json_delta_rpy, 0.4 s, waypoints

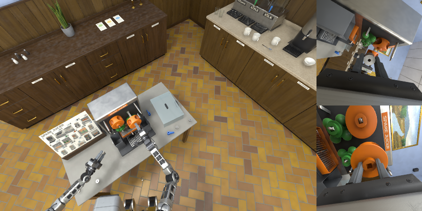R 695 -88 386, 87 49 1, -1 0 100, 37. L 524 209 299, 82 -57 -1, 14 20 97, 30. Base. Camera 190 -286 1574, 49 0 -87, -10 -99 -6

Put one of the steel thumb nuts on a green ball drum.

{"right": {"position": {"x": 23.7, "y": 13.3, "z": 1.0}, "rotation": {"roll": 0.0, "pitch": -0.1, "yaw": -0.1}, "grip": 0.00}, "left": {"position": {"x": -0.2, "y": -0.1, "z": 0.4}, "rotation": {"roll": 0.0, "pitch": -0.1, "yaw": 0.0}, "grip": 0.19}}
